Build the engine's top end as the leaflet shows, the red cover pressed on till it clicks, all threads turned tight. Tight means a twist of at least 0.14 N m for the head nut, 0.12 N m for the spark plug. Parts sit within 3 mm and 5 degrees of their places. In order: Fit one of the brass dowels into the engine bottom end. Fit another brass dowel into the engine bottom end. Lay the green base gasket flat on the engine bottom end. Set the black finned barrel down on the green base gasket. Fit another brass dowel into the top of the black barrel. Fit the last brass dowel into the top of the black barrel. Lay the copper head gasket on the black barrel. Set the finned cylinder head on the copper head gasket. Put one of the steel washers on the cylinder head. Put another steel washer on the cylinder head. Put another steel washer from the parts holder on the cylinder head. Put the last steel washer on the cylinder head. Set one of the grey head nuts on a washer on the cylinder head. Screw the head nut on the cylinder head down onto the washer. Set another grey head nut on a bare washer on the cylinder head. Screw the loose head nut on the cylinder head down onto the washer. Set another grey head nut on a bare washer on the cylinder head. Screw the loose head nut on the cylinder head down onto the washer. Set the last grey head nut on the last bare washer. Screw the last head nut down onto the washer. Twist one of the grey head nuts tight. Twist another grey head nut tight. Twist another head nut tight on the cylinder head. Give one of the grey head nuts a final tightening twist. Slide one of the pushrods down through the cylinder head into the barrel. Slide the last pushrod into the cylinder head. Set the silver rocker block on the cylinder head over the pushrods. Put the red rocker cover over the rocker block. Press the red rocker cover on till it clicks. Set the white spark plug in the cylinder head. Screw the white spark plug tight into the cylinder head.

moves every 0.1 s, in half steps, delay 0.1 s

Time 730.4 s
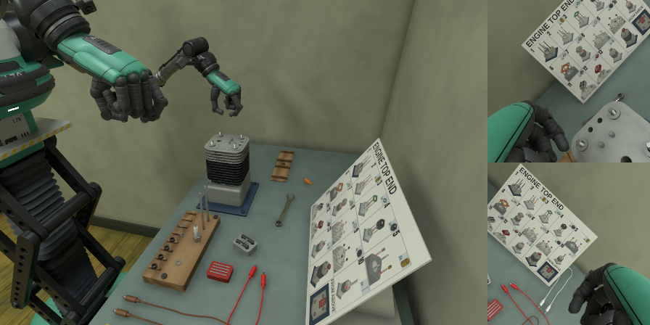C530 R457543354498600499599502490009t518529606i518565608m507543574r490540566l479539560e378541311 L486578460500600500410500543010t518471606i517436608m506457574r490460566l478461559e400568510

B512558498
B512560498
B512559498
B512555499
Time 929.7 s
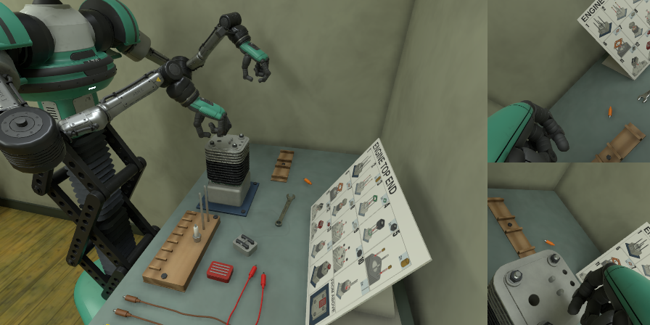C530 R475589437500600499598500521007t517531606i518563608m506543574r490540566l479539560e402554365 L509562502500600500410500544010t518471606i517436608m506457574r490460566l478461559e431562553

hold
R498502500
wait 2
R497510510500496500500
R494520519500494500500
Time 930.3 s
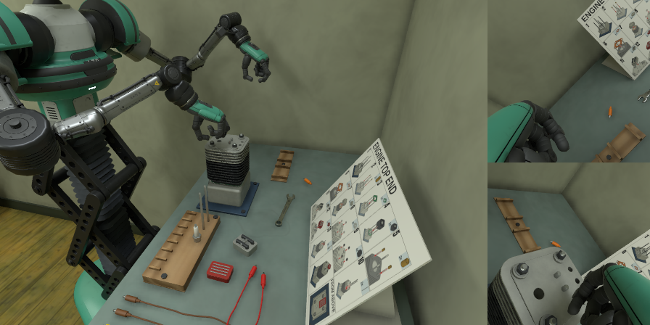C530 R474590436500600499597500525007t517531606i518563608m506543574r490540566l478539560e400554363 L509562502500600500410500544010t518471606i517436608m506457574r490460566l478461559e431562553

R496524515
R499522506
R500514500
hold
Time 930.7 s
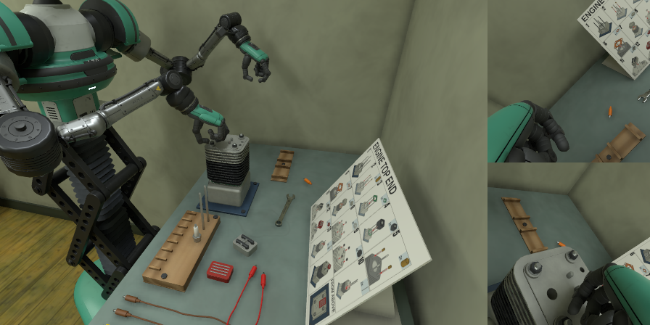C530 R474595439500600499596500528007t517531606i518563608m506543574r490540566l478539560e400556364 L509562502500600500410500544010t518471606i517436608m506457574r490460566l478461559e431562553

hold
hold
R500500500t500502500i500497500
Rt500505500i500495500
hold
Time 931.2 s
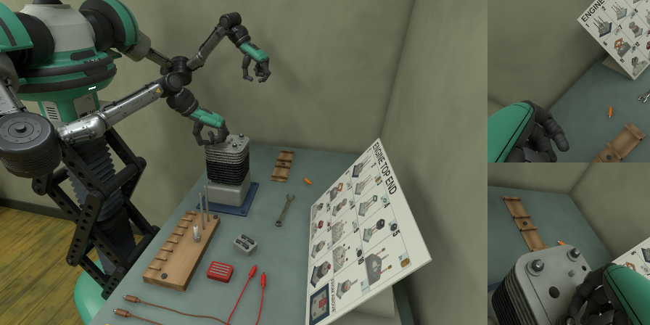C530 R474595439500600499596500528005t518532606i518562608m506543574r490540566l478539560e399557364 L509562502500600500410500544010t518471606i517436608m506457574r490460566l478461559e431562553

Rt500499500i501495500
Ri501494500
Rt501509494i502489493m500500499r500500499l501500499
Rt503523486i505479484m500500497r500500497l501500497
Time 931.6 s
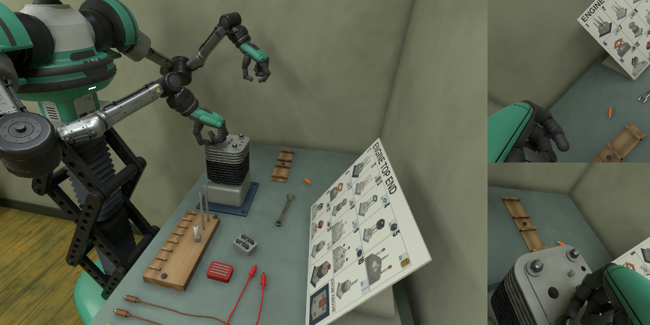C530 R474595439500600499596500528003t517532606i519557609m506544575r490540566l478539560e399557364 L509562502500600500410500544010t518471606i518436608m507457574r490460566l478461559e431562553

Rt505531478i507474476
Rt505529480m500500497r500500497
Rt505528483i508472473m500500497r500500497l501501497
Rt505524486i508472473m500500497r500500497
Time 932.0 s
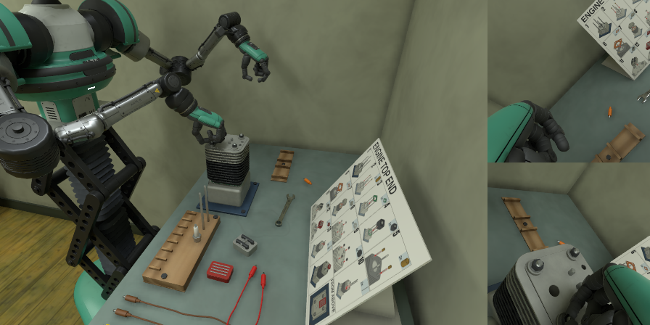C530 R473595439500600500596500527000t518539601i518557610m507544571r490540563l479539557e399557364 L508562502500600500410500544010t518471606i517436608m507457574r490460566l478461559e431562553

Rt504524486m500500497r500500497
R504502502496498500500m499500497r500500497l500500498
Rm499500497l500500498
Rm500500497r500501497
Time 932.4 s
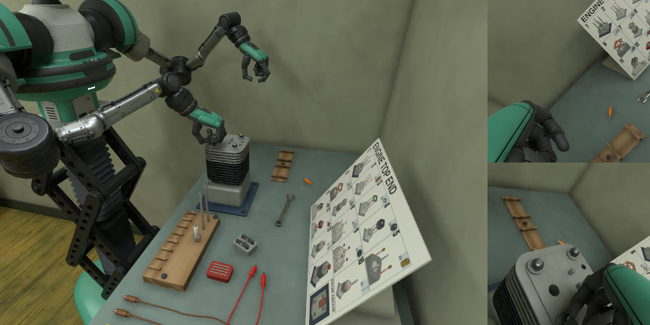C530 R473595438500600500596500528000t518540602i518558610m507544567r491540559l479540554e399557364 L508562502500600500410500544010t518471606i517436608m507457574r490460566l478461559e431562553

R504502504498502498500m500500497l500501498
R504502504498518498500
R504502504498536500500
R504502504498546500500m500501499r499501499l500501499
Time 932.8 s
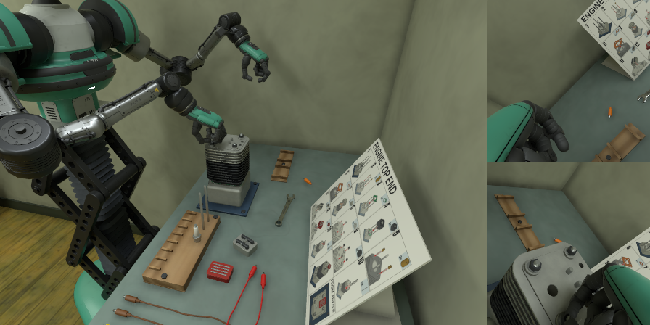C530 R473595438500600500598500519000t518540602i518558610m506544564r491541557l478541552e399557365 L508562502500600500410500544010t518471606i517436608m507457574r490460566l478461559e431562553

R504502504498546500500e517510530
R504502504498530500500
Rr500502499
R506502501498504500500
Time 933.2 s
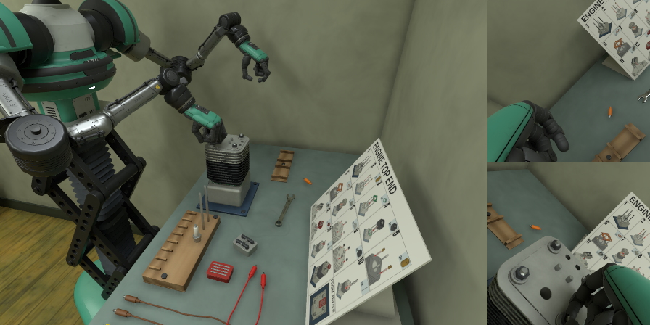C530 R473595439500600500600500494000t517540602i518558610m506545563r490542556l477542551e402559369 L508562502500600500410500544010t518471606i517436608m507457574r490460566l478461559e431562553

R506502501
hold
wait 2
R502500500500500500500
hold
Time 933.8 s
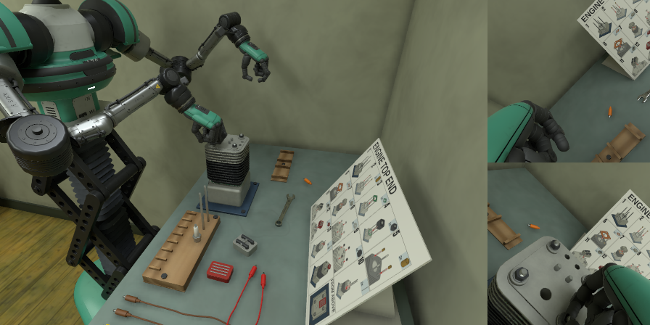C530 R473595439500600500600500493000t516540602i518558610m506545563r490543555l477541551e402560370 L508562502500600500410500544010t518471606i517436608m507457574r490460566l478461559e431562553

hold
hold
R500500500500500500500
hold
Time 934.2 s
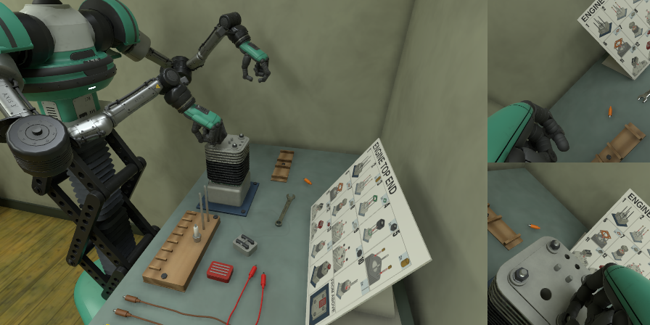C530 R472595439499600501600501493000t516540602i518558610m506545563r490543555l477541551e402560370 L509562502500600500410500544010t518471606i517436608m507457574r490460566l478461559e431562553

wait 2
R500500500500500500500
hold
Rt506523484
hold
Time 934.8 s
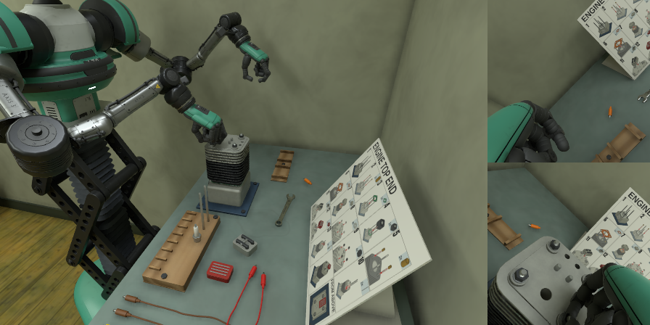C530 R472595439499600502600501492000t516541602i518558610m506545563r490543555l477541551e401560370 L509562502500600500410500544010t518471606i517436608m507457574r490460566l478461559e431562553

Rt505519488i506474480
Rt502508496i502488494
Rt500499500i500500501
Rt500499500i500501500
Rt500498501i500503500
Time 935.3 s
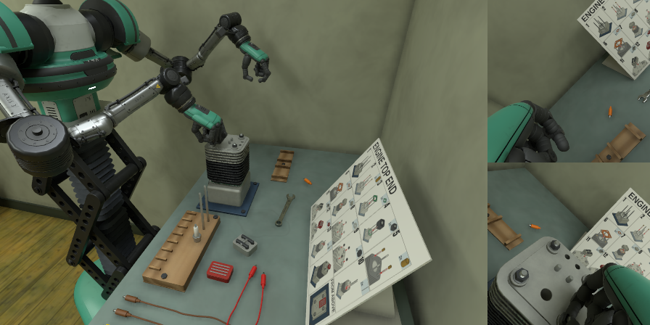C530 R472595439499600502600501492000t515540602i518558610m506545563r490543555l477541551e401560370 L509562502500600500410500544010t518471606i517436608m507457574r490460566l478461559e431562553

Rt500497502
Rt500494501i499505499m500500501r500499501l500500501
Rt501491503i499503499m500499505r500498505l501499504
Rt502491503i500501498m500498507r500498507
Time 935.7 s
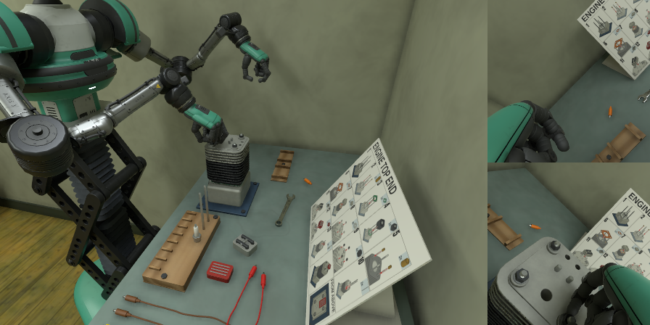C530 R472595439499600502600501492002t515536603i518563610m506545563r490543556l477541552e402560370 L509562502500600500410500544010t518471606i517436608m507456574r490460566l478461559e431562553

Rt502496503m500498508r500498508l501499503
Rt501500502i500499499m500500506l500500502
Rm500501504
Ri500499499r500500502l500500502
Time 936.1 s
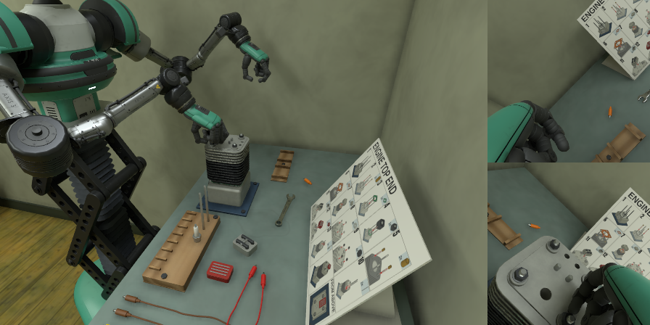C530 R472595439499600502600501492007t517531606i518564608m507543573r490540565l478540556e401560370 L509562502500600500410500544010t518471606i517436608m507456574r490460566l478461559e431562553

hold
Ri500498499m500500501l501499503
R500498500500498500500
R504500502494486499500l501499502
R508502501492472497500
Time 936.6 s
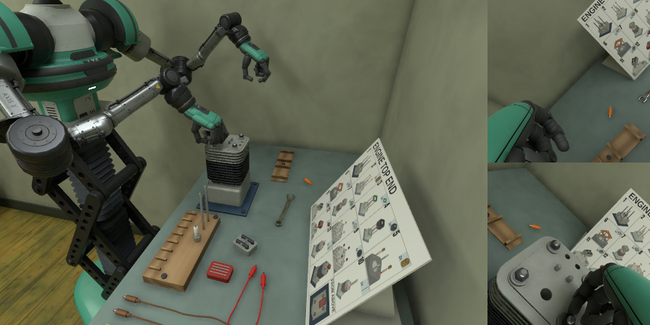C530 R473595439499600501600501494006t517531606i518563608m507543574r490540566l479539559e401560370 L509562502500600500410500544010t518471606i517436608m507456574r490460566l478461559e431562553

R508502499494466497500
R506500497498466498500i500500501
R506498499498466500500
R506498499498468500500
